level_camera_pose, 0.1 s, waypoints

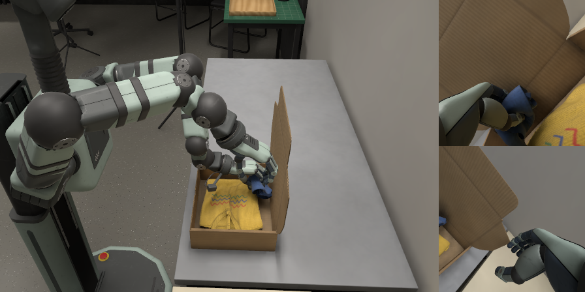R 76 574 614, 0 100 0, 100 0 -4, 40, tips 12 13 104, 18 65 105, 3 66 105, -10 66 102. L 124 838 846, 54 84 -2, -84 54 3, 12, tips 13 -27 105, 17 -52 106, 4 -51 106, -10 -52 103. Base. Camera 1702, 0 63 78, 100 0 0
R519643404500600500600500496040t500500500i500500500m500500500r500500500 L531710462554584498416554503012t500500500i500500500m500500500r500500500 B500500500

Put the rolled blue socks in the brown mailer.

L531710461554584498416554503000t500491498i500504499m500503498r500501500
